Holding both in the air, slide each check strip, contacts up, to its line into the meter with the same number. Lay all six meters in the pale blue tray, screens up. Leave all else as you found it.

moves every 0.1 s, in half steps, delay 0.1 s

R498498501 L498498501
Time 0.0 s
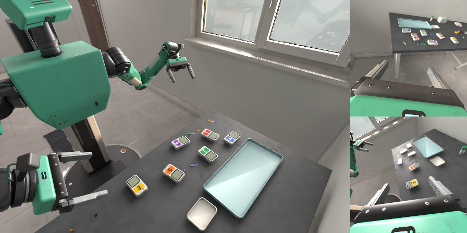C539 R447598312565554553554516417110e341629287 L508614469535555424410496456110e431651537

R498494501 L498494501
R497486500e500486500 L498484501e500486500
R497472500e498474501 L497472500e499472498
R496460501e500462500 L497460500e500462500
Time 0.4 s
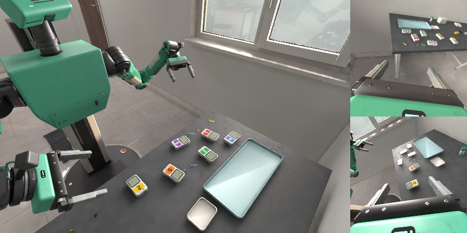C539 R447595312565554553554516417110e341627287 L508611469535555424410496456110e432650537

R497452502e503456498 L498452501e507456503
R498448501e503454498 L498448501e508454504
R498450501e504456499 L498452501e505456504
R497460500e500462500 L497460500e500460500
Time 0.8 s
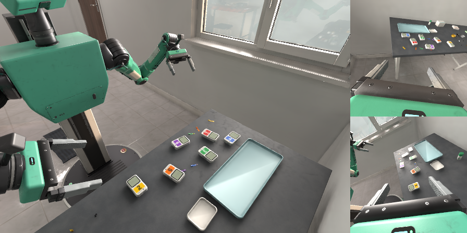C539 R447585312565554553554516417110e341618287 L508601469535555424410496456110e432640537

R497458500e500460500 L497458500e502460499
R498456501e500458500 L498456501e502458499
R498458501e500460500 L497458502e500458500
R498462501e500462500 L497460502e500460500
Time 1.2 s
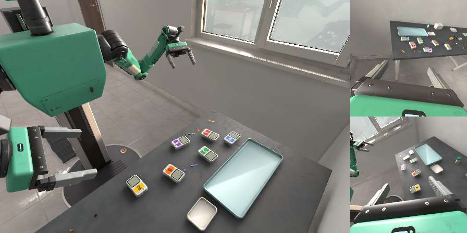C539 R447576312565554553554516417110e342608287 L508592469535555424410496456110e433631537

R497460500e500462500 L497458500e500460500
R497456500e500460500 L497458500e502458499
R498454501e500458500 L497456500e502458499
R497460502e498460501 L498458501e499458498
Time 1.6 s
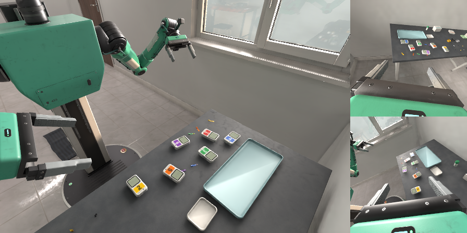C539 R447565312565554553554516417110e342597287 L508581469535555424410496456110e433620537

R497468502e495466504 L498468501e490462497
R497480500e497478502 L498482501e490476497
hold
hold
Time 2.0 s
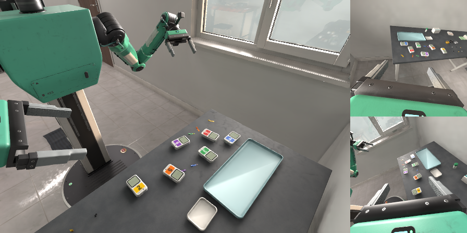C539 R447561312565555553554516417110e341592287 L508577469534555424410496456110e431615536

hold
hold
L496496501
L499500498503500500460
L508506494505496504460
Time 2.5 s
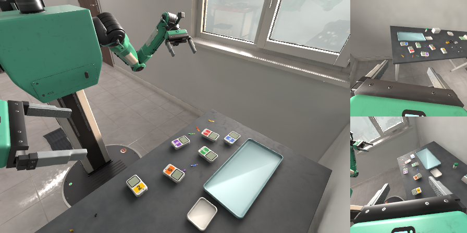C539 R447561312565554553554516417110e341592287 L508577469535555424410496456110e431614537

L521516488511492509460
L535528480519488513460
L548538470526484516460
L555544460530480518500
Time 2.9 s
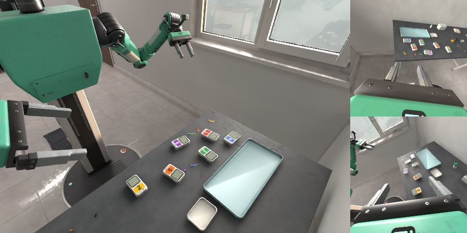C539 R447561312565554553554516417110e341592287 L513581466535564431413494451039e437609540

L554548449531476519500
L546552440530474518500
L538554436526474516500e612408501
L527556431522472514500
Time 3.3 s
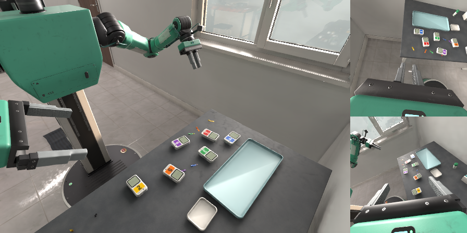C539 R447561312565555553554516417110e341592287 L525593455533582454423495436020e458593545

L516554437518472512500
L506546446513476508500
L498536460507480507500
L497524475505486504500
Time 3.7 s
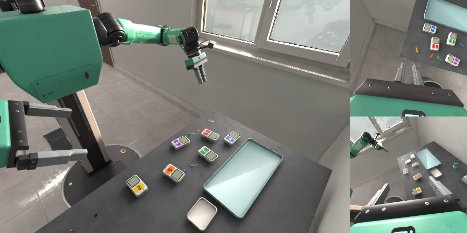C539 R447561312565555553554516417110e341592287 L530605441532591473438499422020e480574541

L498512487504492502500
L498504494
L499500498
hold
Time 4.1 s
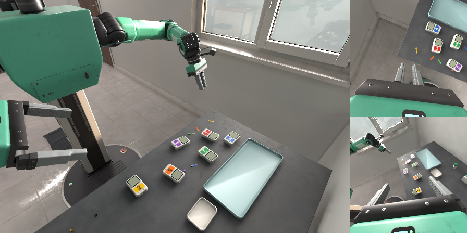C539 R447561312565555553554516417110e341592287 L530609437532592478444500417020e487566538

hold
hold
hold
L497498500
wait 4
L496496501
L494494502
hold
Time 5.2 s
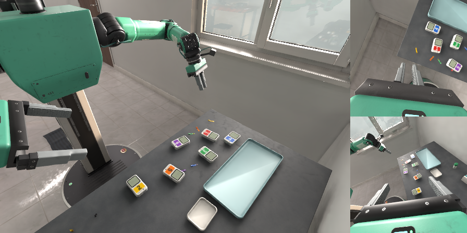C539 R447561312565555553554516417110e341592287 L530609437532592478444500417020e487566538

hold
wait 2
Le501516494
Le497538492
Le495548489
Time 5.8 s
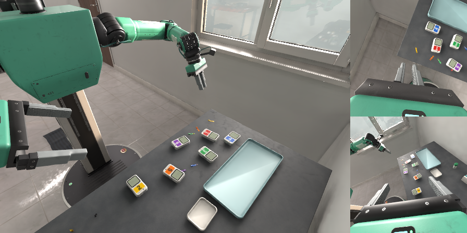C539 R447561312565554553554516417110e341592287 L530609437532592478444500417020e486568538

L498498501e494552485
Le493558480
Le492564476
L497496500e490568473
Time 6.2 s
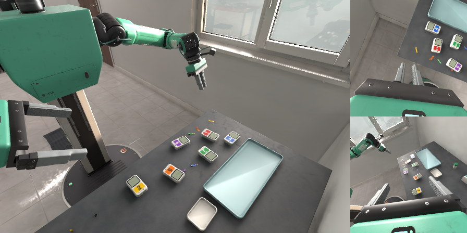C539 R447561312565555553554516417110e341592287 L530609437532592478443500417020e484580535

Le489570468
Le489570464
Le491556467
hold
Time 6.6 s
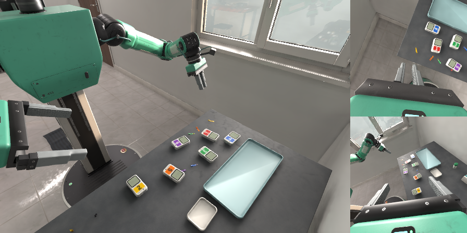C539 R447561312565555553554516417110e341592287 L530609437532592478443500418020e481596528

hold
R498508504490496500460 L500506493500496500500
R500520507479494498460 L503516483500492500500
R504534512464488499462 L507530473501486502500
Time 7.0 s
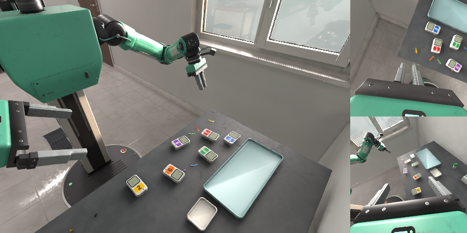C539 R447562312564556552555514418098e341592287 L530610436532592478444500417020e481599525

R506548515451482501500 L510542463501482502500
R508558519441474503500 L513552453500478503500
R508566521435470505500 L514558448500476503500
R508570521433466506500 L514562448501476502500e526518447
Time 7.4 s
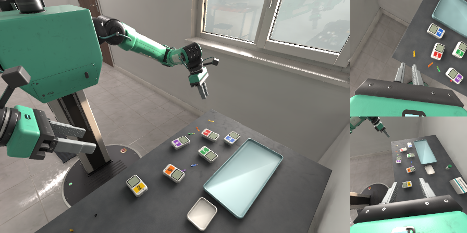C539 R449572316558572538566486426060e343589286 L533619428532593484456500410020e486602518

R508572521434460511500 L513562453501478502500e519518452
R509574523435456512500 L508558470500486500500e503526463
R510578525439454514500 L501550484500494500500
R510582527440448516500 L499534496
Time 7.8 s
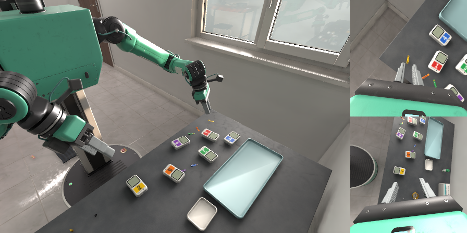C539 R451589320545589512585462464060e350585285 L536633418533594490470501404020e489607508

R510586527444442518500 L497520500
R512592526450438519500 L497510500
R513596528454434521500
R514600529456434522500 L498498501500498500500
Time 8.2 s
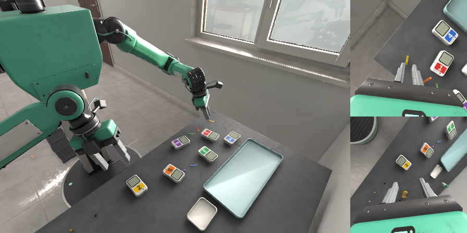C539 R454608326533594488593470520060e359583287 L536639417533594491471500404020e488609508

R513600528462436522500
R507586520473454517500
R502570513484472512500
R499546506494488505500
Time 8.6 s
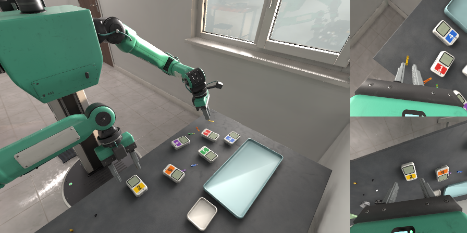C539 R457630332526593474577496564060e368584290 L536639418533594491472500404020e488609508

R498526501
R497512500
hold
R497500500
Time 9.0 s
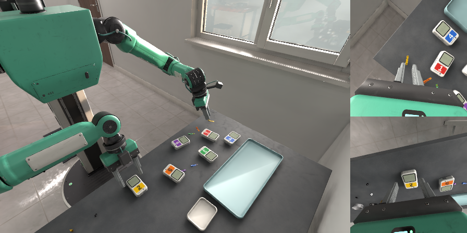C539 R458637333525593472573500568060e369586291 L536639418533594491472500404020e488609508

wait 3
R498498501
R498498501500498500500
hold
hold
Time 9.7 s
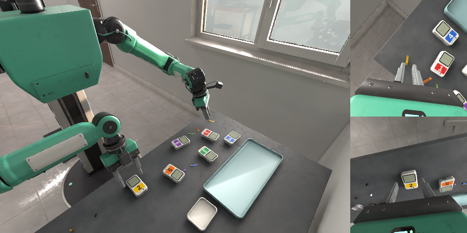C539 R458637333526593473573500569060e369586291 L536639418533594491472500404020e488609508

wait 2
R496498501
hold
R496498501
hold
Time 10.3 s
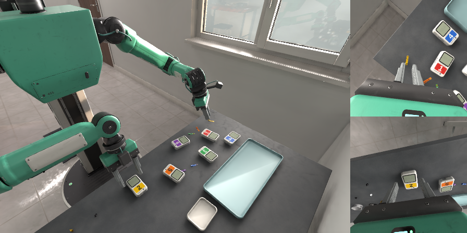C539 R458637333526593473573500569060e369586291 L536639418533594491472500404020e488609508

R497498500
hold
R500502500 L501502502
R501510502 L507510503500502500500
R501516502 L511514505
R501518502 L508516504
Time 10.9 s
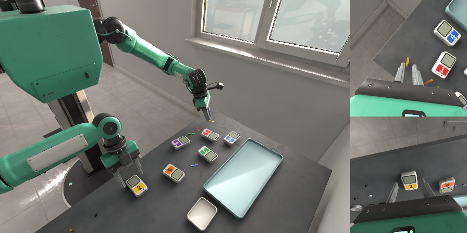C539 R458640333526593473573500569060e369587292 L538642418533594491471500404020e487609508

R500518503 L504516502
R498514501 L500514500
R497508500 L497506500
R497504500 L496502501
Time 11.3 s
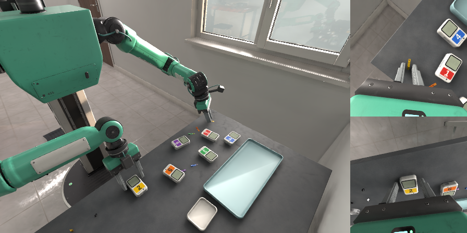C539 R458643333526593473573500569060e369588292 L539645418533594491471500404020e486610508

hold
hold
R498498501500500500470 L497500500500500500480
hold
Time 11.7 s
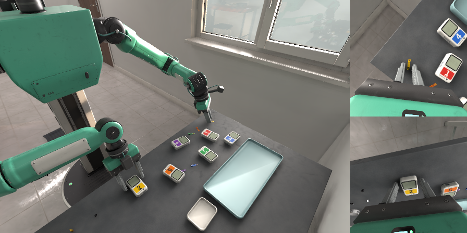C539 R458643333526593473573500569058e369588293 L539645418533594490471500404018e486610508

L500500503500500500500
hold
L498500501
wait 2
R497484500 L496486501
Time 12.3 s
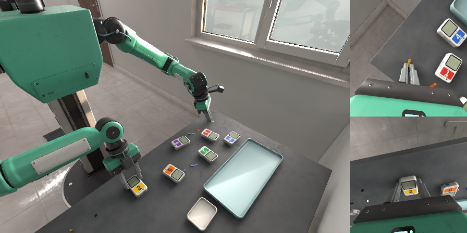C539 R458643333526593473573500569044e369588293 L539645418533594490471500404005e486610509

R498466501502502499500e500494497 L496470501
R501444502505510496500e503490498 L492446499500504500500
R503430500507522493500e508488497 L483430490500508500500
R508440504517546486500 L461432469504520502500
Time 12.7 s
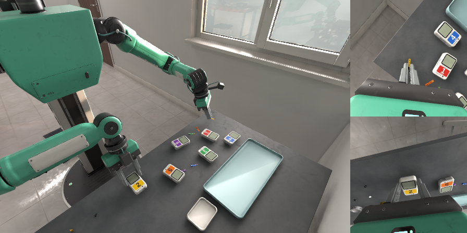C539 R459636333526593474575498566045e369587292 L538639418533594490470500405005e488607509

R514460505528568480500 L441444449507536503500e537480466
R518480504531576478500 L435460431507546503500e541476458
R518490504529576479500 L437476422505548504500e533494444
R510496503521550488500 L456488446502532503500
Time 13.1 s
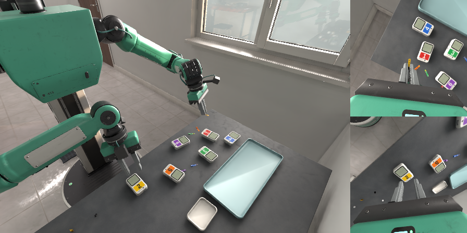C539 R462627334527594479594478525030e370591294 L527627408529595486448503415005e495603502

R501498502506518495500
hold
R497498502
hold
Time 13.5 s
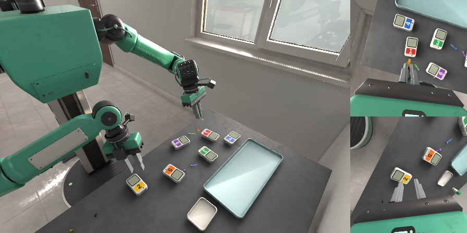C539 R463627335528594481596471501030e370595297 L522625401525595483436503423005e498604497

hold
R497500500498496501500
R493504500495486504500
R490510500489474505500
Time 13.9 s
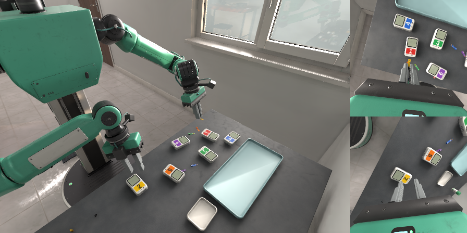C539 R463627335528594480596472502030e370594297 L522625401525595483436503423005e498604497

R487516499484460509500
R484522499481448514500
R483524497477442516500
R483524497479444515500
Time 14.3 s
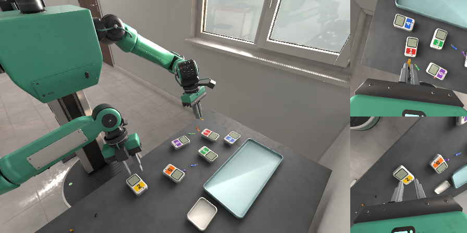C539 R461631335527594478593481533030e370591294 L522625401525595483437503423005e498604497

R484520499482452513530
R487514499487466509500
R493510500492478506500
R496504501497488502500
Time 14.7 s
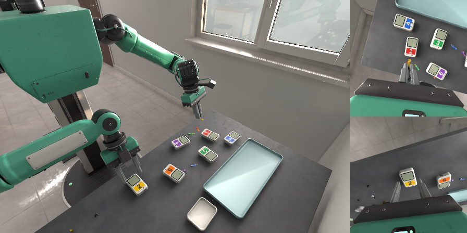C539 R458636334526593474576497565057e369586292 L522625401525595483437503423005e498604497

R497500500498496501500
R497498500
R497498500500500500500
hold
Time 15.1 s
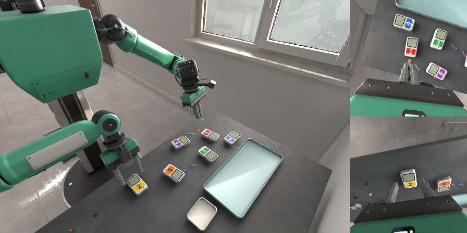C539 R458636334526593473572500570060e369585291 L522625401525595483437503423005e498604497

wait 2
R498508501
R498518501500498500500
R497522502
R497522502
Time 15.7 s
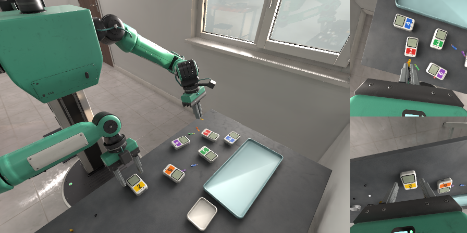C539 R458638334526593473571500570060e369586292 L522625401525595483437503423005e498604497

R498520501500500500500
R498514501
R497508500
hold
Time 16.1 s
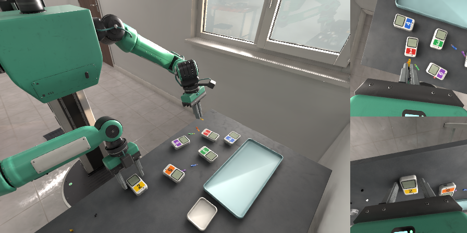C539 R458643335526593473571500570060e369588292 L522625401525595483437503423005e498604497

R497500500
R498498501500500500470
hold
hold
